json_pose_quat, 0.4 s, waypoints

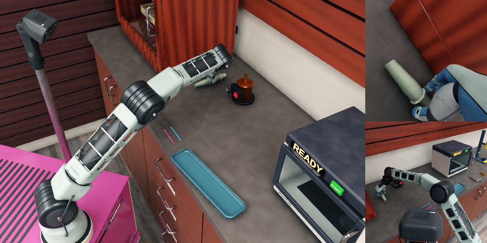R 625 662 920, 17 19 -97, -73 69 0, 13, tips 13 21 104, 13 57 106, 5 37 58, -8 33 52, -17 33 47. Camera 906 -639 1856, -23 71 -67, 95 30 -1
{"arm": {"position": [0.625, 0.662, 0.920], "rotation": [0.117, -0.392, 0.911, 0.052], "gripper": 0.013, "thumb": [0.013, 0.021, 0.104], "index": [0.013, 0.057, 0.106], "middle": [0.005, 0.037, 0.058], "ring": [-0.008, 0.033, 0.052], "little": [-0.017, 0.033, 0.047]}}

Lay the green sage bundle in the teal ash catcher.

{"arm": {"position": [0.625, 0.663, 0.925], "gripper": 0.000, "thumb": [0.015, 0.037, 0.100], "index": [0.015, 0.041, 0.101], "middle": [0.005, 0.037, 0.054], "ring": [-0.008, 0.033, 0.049], "little": [-0.017, 0.033, 0.044]}}
